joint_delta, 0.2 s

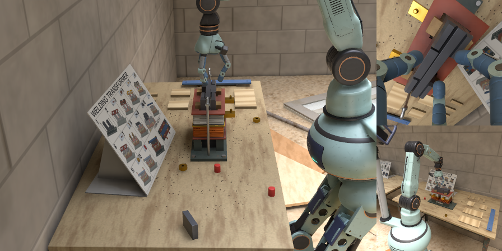R joints 9 7 107 2 59 -3, 414 -66 244, 0 1 -100, 99 -13 0, 47, tips 0 -31 147, 27 15 147, -27 16 147. Torso joints 289. Base. Camera 632 1452 802, -8 -90 -43, -99 11 -4

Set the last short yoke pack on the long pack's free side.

R421510470492518509501t500500500i501500500m499500500
